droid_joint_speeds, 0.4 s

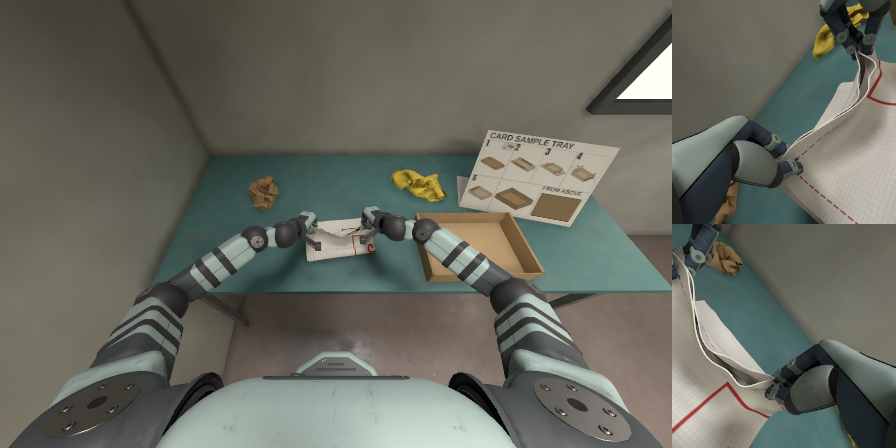R joints 44 36 122 92 30 41 -97, 578 -100 895, 16 15 -98, 95 25 19, 0, tips 13 30 104, 18 42 105, 3 41 107, -11 38 102. L joints 42 34 121 96 27 47 -98, 560 76 892, 16 -14 -98, -95 24 -19, 0, tips 14 -32 105, 18 -44 106, 4 -41 106, -11 -38 102. Torso joints 826. Base. Head 0 55. Camera 126 0 1548, 57 0 -82, 0 -100 0

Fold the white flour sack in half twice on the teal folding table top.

[0.47, -0.61, -0.08, -1.38, 0.46, -0.44, 0.10, 1.00, 0.000, 0.000, 0.000, 0.000, 0.000, 0.000, 0.000, 0.000, 0.000, 0.000, 0.000, 0.000, 0.44, -0.45, -0.04, -1.19, 0.54, -0.45, 0.23, 1.00, 0.000, 0.000, 0.000, 0.000, 0.000, 0.000, 0.000, 0.000, 0.000, 0.000, 0.000, 0.000, -0.001, 0.000, 0.000, 0.000, 0.00, 0.00]
